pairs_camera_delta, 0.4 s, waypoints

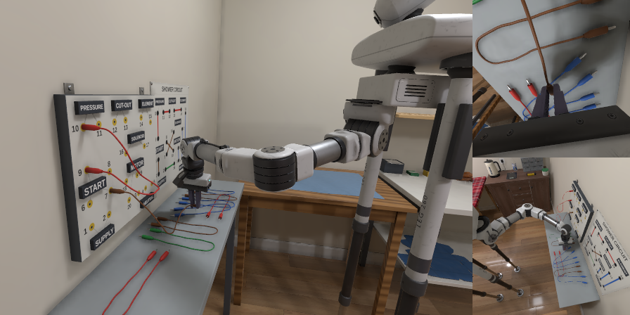R -148 169 949, -2 91 41, -97 -11 21, 11. Base. Camera 1247, 6 -97 -24

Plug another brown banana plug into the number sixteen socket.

position x=+0 y=-16 z=-11 rotation rx=-9.7 ry=-1.2 rz=+2.3 grip=-11 | base forward=+0 left=+0 turn_left=+0.0
